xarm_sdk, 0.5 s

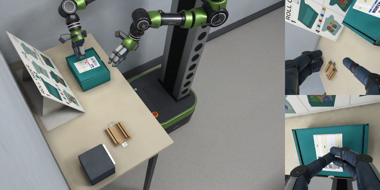R 576 -25 126, 7 16 -98, 0 -99 -16, 0, tips 0 -4 142, 12 4 144, -12 7 144. L 477 148 186, 81 17 -56, -49 -32 -81, 40, tips 0 29 145, 12 -28 147, -12 -28 147. Base. Camera 879 905 1152, -35 -46 -82, -84 54 6
right.set_servo_cartesian([576.3, -24.5, 126.4, -170.7, -4.1, -0.5])
right.set_gripper_position(0)
right.move_thumb(0.0, -3.8, 141.6)
right.move_index(11.5, 4.1, 143.7)
right.move_middle(-11.5, 6.5, 143.9)
left.set_servo_cartesian([476.9, 148.2, 186.3, -124.9, -10.1, -70.9])
left.set_gripper_position(270)
left.move_thumb(0.0, 28.9, 145.3)
left.move_index(11.5, -28.3, 146.9)
left.move_middle(-11.5, -28.1, 146.6)
base.move(0.0, 0.0, 0.0)

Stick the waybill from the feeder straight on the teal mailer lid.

right.set_servo_cartesian([525.6, -93.0, 187.0, -179.4, -14.7, 3.3])
right.set_gripper_position(268)
right.move_thumb(0.0, -29.0, 145.7)
right.move_index(11.5, 27.8, 146.8)
right.move_middle(-11.5, 27.8, 146.7)
left.set_servo_cartesian([476.9, 147.9, 186.1, -124.8, -10.1, -70.9])
left.move_thumb(0.0, 29.6, 145.1)
left.move_middle(-11.5, -28.2, 146.5)
base.move(-0.3, 0.0, 0.0)
